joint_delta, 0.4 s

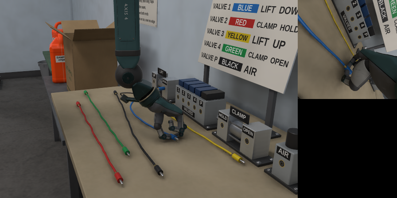R joints 20 92 87 -41 -32, 538 -175 -2, 3 -35 -94, 100 10 0, 0, tips 18 37 104, 19 59 107, 7 45 63. Torso joints 935. Base. Camera 187 -928 406, 32 89 -32, 94 -34 1

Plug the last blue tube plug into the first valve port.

R494443555518475500t502514493i503484490m500500500 B500500500
